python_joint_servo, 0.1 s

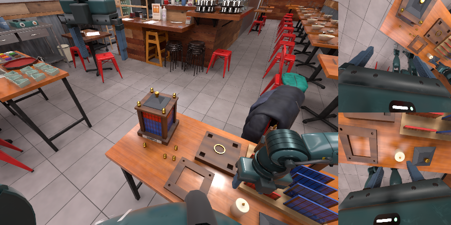R joints 104 51 -126 132 -101 66 -97, 319 -195 191, 0 -1 -100, -4 -100 1, 64. L joints 138 40 -121 82 124 -98 35, 476 263 510, 0 0 -100, 0 -100 0, 110. Torso joints 471. Base. Camera 112 14 646, 74 13 -66, 17 -99 0
right.servo_j([1.821, 0.882, -2.200, 2.307, -1.756, 1.152, -1.688])
right.gripper.move(0.064)
left.servo_j([2.405, 0.705, -2.105, 1.432, 2.160, -1.719, 0.603])
left.gripper.move(0.110)
torso.move(0.471)
base.move(0.000, 0.000, 0.000)

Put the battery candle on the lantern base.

right.servo_j([1.651, 0.928, -2.190, 2.264, -1.918, 1.129, -1.700])
left.servo_j([2.405, 0.705, -2.105, 1.434, 2.160, -1.719, 0.603])
